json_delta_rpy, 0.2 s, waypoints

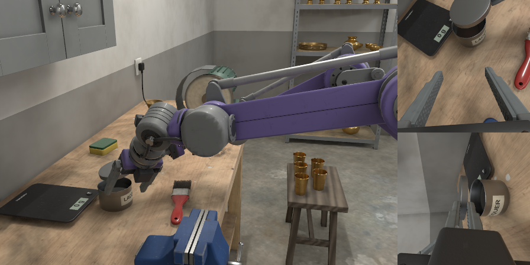R 774 -179 112, 74 62 -28, -22 -17 -96, 11. L 728 -8 122, 49 -37 -79, -75 -63 -17, 72. Camera 400 692 528, 21 -92 -34, -98 -22 -1

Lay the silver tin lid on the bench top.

{"right": {"position": {"x": -7.3, "y": -29.5, "z": 2.6}, "rotation": {"roll": 0.1, "pitch": -0.3, "yaw": 0.0}, "grip": 0.09}, "left": {"position": {"x": -0.1, "y": -0.3, "z": 0.0}}}
